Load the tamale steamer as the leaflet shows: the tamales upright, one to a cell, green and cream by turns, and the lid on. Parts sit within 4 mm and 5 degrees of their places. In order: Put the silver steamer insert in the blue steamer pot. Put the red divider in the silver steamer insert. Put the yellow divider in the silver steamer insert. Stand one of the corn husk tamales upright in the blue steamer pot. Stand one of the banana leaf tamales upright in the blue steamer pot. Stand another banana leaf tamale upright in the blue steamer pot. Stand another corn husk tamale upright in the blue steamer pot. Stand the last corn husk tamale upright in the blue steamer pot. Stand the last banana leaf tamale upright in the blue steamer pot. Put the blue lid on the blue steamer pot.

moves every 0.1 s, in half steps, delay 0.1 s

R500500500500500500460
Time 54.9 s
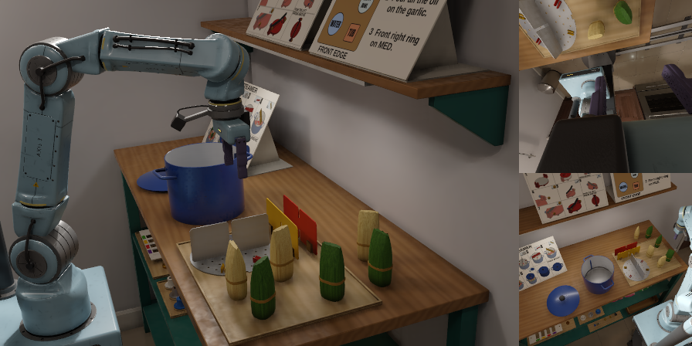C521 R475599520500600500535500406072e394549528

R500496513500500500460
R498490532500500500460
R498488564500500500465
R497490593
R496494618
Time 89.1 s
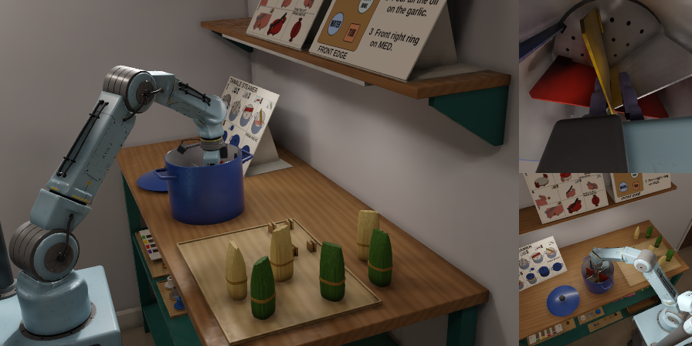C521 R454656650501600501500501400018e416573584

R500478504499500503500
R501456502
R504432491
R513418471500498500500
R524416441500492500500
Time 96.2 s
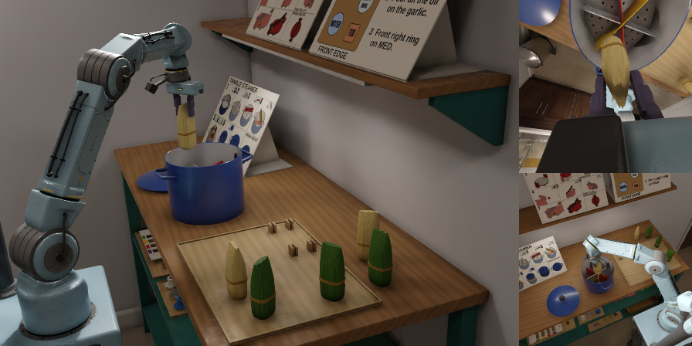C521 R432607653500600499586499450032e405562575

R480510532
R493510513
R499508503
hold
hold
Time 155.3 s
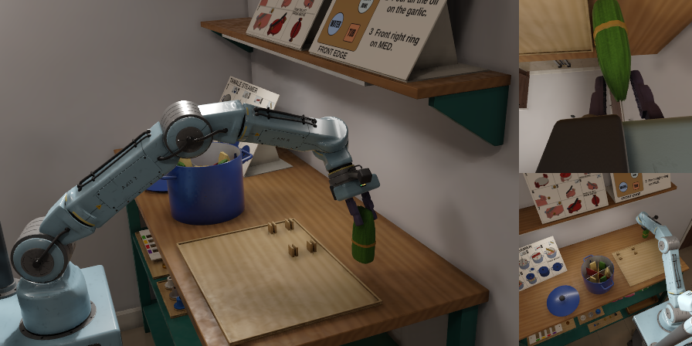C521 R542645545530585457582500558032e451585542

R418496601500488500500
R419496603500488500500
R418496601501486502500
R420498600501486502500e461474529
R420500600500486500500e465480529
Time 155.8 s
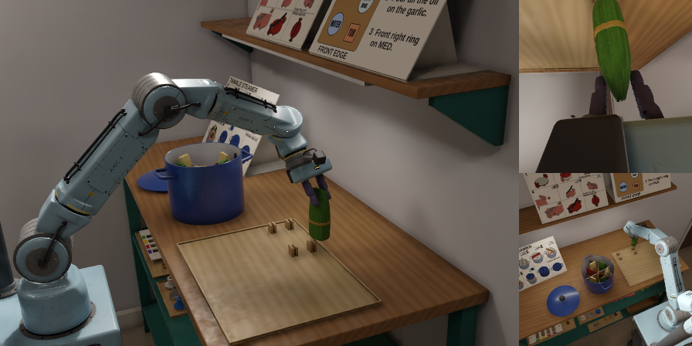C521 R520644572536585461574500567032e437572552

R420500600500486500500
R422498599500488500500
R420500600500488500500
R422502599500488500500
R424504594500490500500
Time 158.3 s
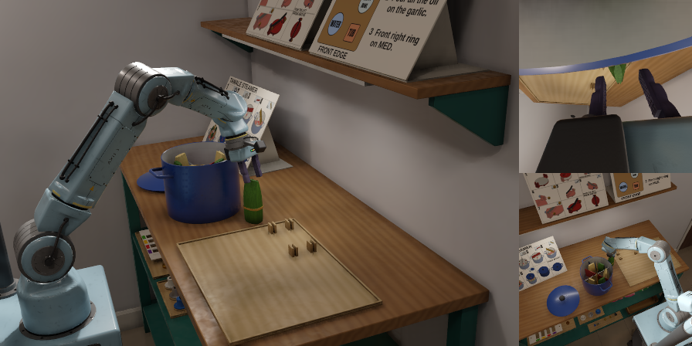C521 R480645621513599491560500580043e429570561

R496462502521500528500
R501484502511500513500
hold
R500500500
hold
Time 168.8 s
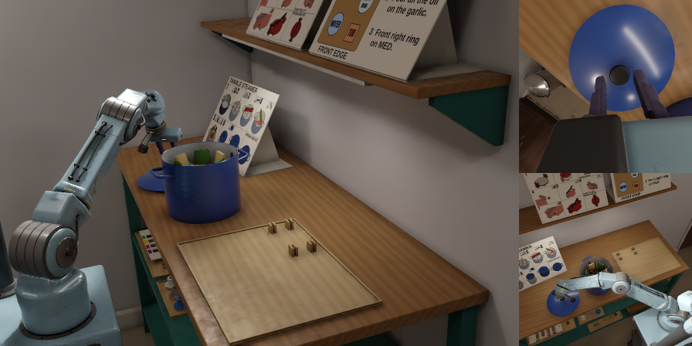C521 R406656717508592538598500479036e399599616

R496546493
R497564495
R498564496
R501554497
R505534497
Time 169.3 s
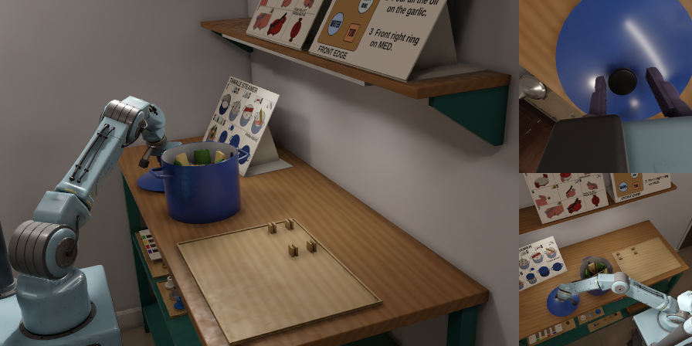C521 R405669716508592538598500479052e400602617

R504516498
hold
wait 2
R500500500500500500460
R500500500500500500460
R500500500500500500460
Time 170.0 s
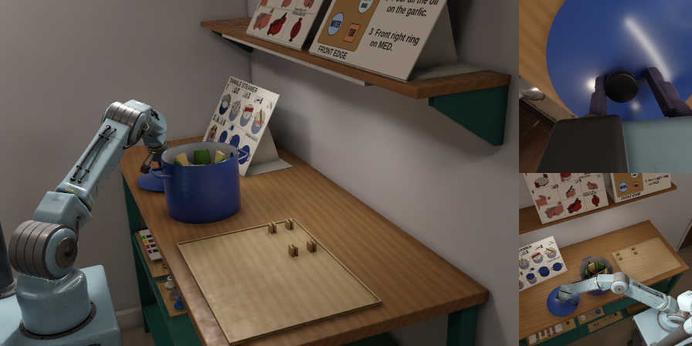C521 R406672716508592538598500479052e401603618

R500500500500500500460
R500500500500500500490
R500500500500500500490
R500500500500500500490
hold
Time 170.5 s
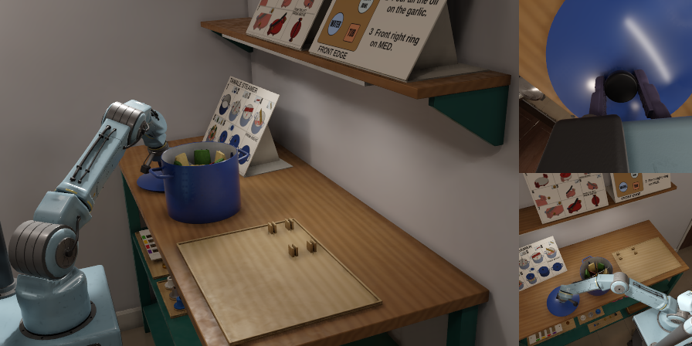C521 R406672716508592538598500479037e401603618

R500488500
R498468501
R501436502
R501404502
R502382499499500498500
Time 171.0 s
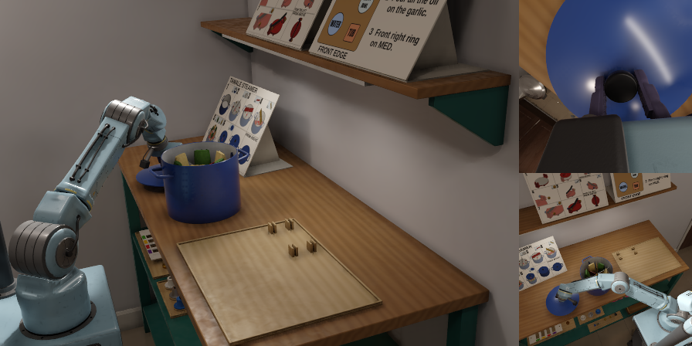C521 R406666716508592538598500479037e400601617

R502374495
R509372482
R521374465
R533388441
R543408420e533420423
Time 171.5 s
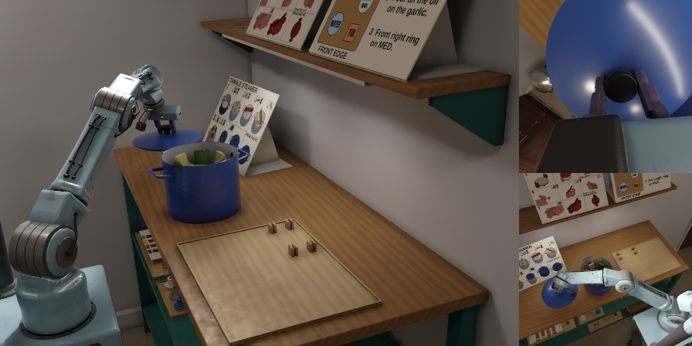C521 R408633712509592538598500478037e397590611

R553432404
R560452392
R561472385
R560486383
R563498384
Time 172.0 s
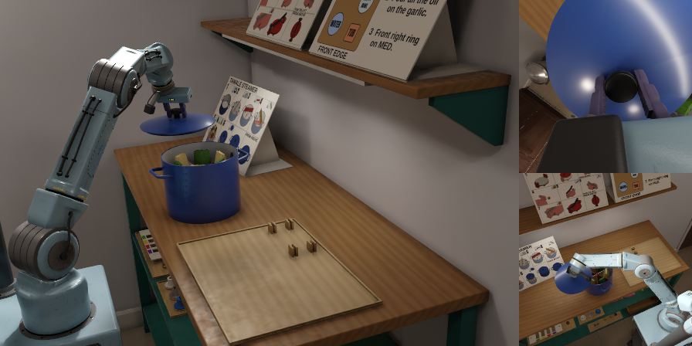C521 R422617686508592538598500479037e406569586

R563506384
R556514396
R542524419500502500500
R527528446
R513522473
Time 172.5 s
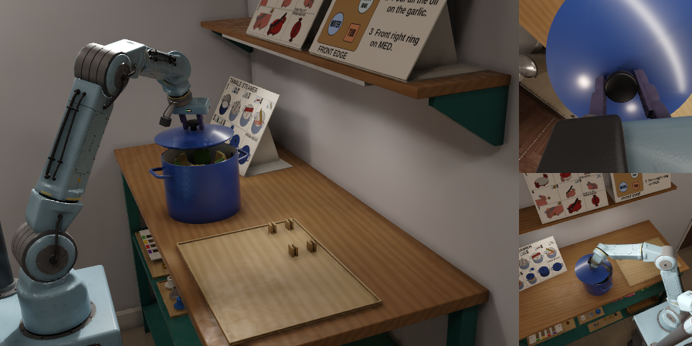C521 R438620658509592538598500478037e408557562

R504514491
R502508499
R500504500
hold
hold
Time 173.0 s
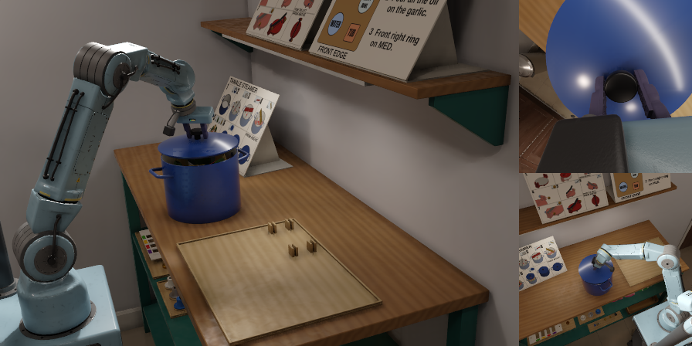C521 R439624655509592538598500478037e408557560

hold
R500512500
R500524500
R501526502
R500522500
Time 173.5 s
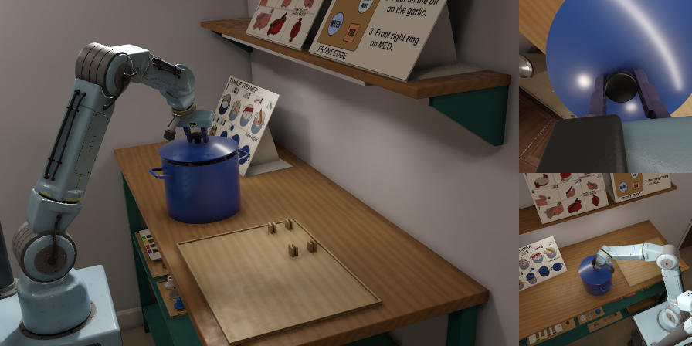C521 R439628655509592538598500478037e409557561

R499518498
R499512498
R499506498
hold
hold
R500498500
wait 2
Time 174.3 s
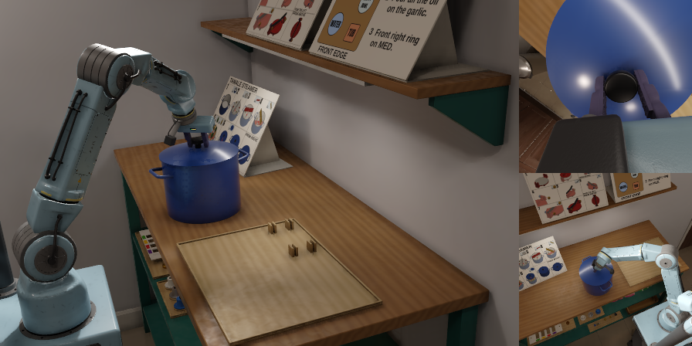C521 R439631655509592538598500478037e410558562

hold
R500500500500500500535
hold
hold
hold
hold
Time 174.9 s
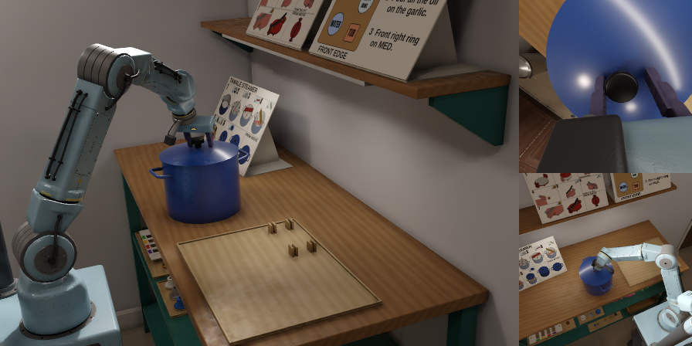C521 R439631655509592538598500478057e410558562

hold
R500496500
R497484499
R496464500
R497440499
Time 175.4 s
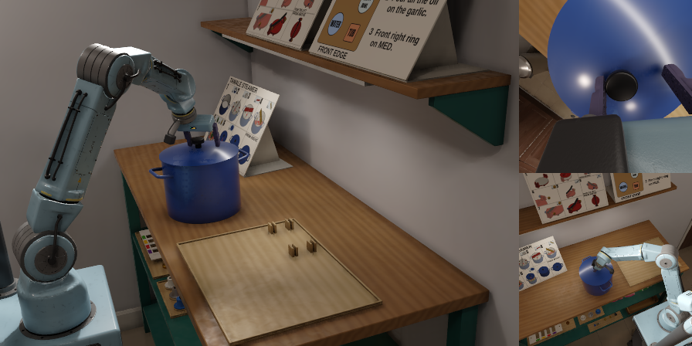C521 R439629655509592538598500478072e409558562

R496424493
R487424478
R476436461
R469454446
R470470444
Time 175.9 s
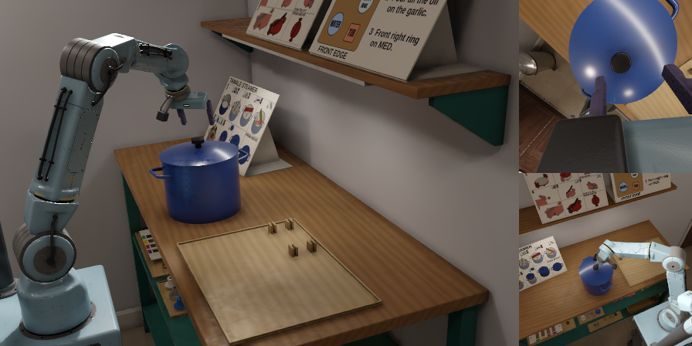C521 R436611650509592538598500478072e402553555

R474482453498500501500
R483492470
R492498488
hold
hold
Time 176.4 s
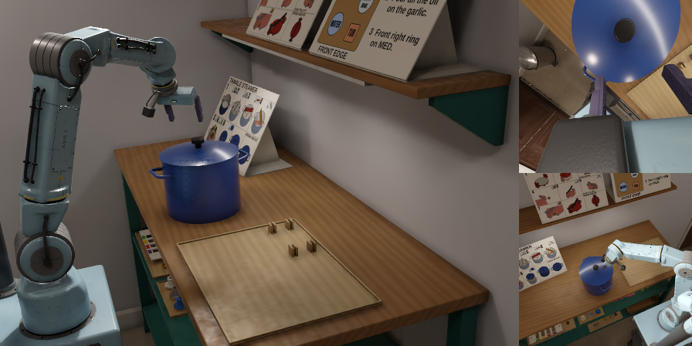C521 R430607640508592538598500478072e392549547

hold
hold
hold
hold
hold
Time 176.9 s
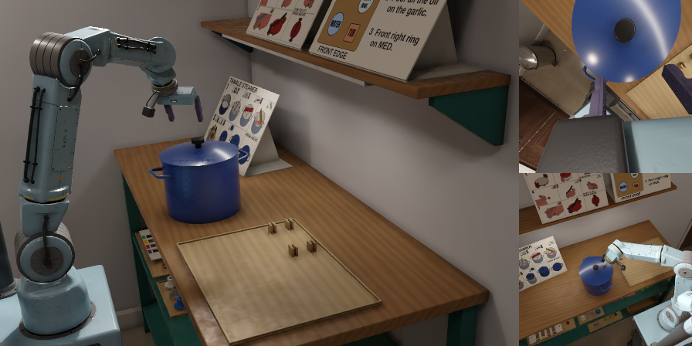C521 R430607640508592538598500478072e392549547

hold
hold
hold
hold
hold
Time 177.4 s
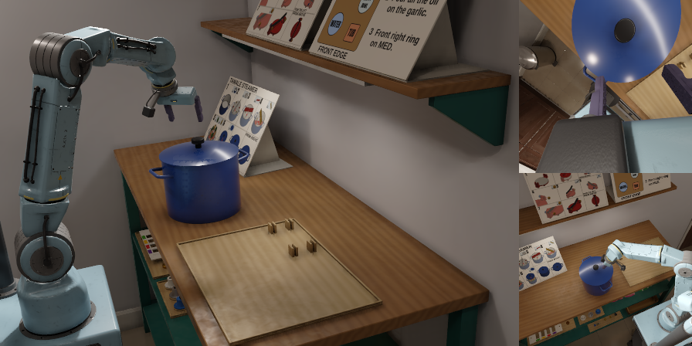C521 R430607640508592538598500478072e392549547

done
